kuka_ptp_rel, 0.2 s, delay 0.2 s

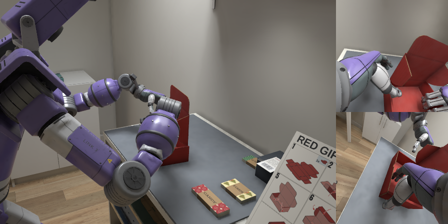R joints 66 35 -37 107 68 -85 -28, 475 -94 873, 0 -8 -100, 27 96 -8, 76, tips 15 1 124, 21 92 126, 4 92 126, -13 92 122. L joints 58 30 -19 96 68 -59 37, 588 85 938, -5 -81 -58, -100 5 1, 76, tips 15 -1 124, 21 -92 126, 4 -92 125, -12 -93 122. Torso joints 406. Base. Camera 40 -938 1411, 45 81 -37, 88 -48 2

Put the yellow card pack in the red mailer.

R: PTP_REL {A1 -4.10, A2 5.36, A3 4.31, A4 5.46, A5 -0.79, A6 1.13, A7 6.78}
R: GRIP(76.6)
L: PTP_REL {A1 3.80, A2 0.97, A3 -0.64, A4 -4.57, A5 3.73, A6 -3.84, A7 -7.19}
